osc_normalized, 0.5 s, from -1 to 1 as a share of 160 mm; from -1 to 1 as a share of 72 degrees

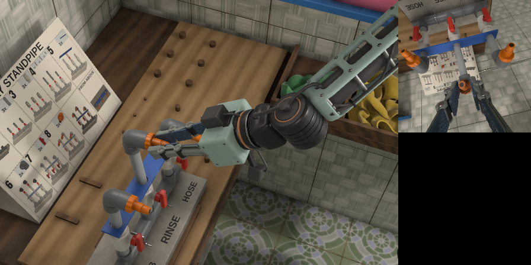R 573 426 369, 77 25 -58, -31 95 0, 25. Base. Camera 137 853 1156, 40 -48 -78, -77 -63 0

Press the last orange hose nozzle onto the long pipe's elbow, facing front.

[-0.052, -0.017, -0.025, 0.000, 0.000, 0.000, 0.64, 0.000, 0.000, 0.000]
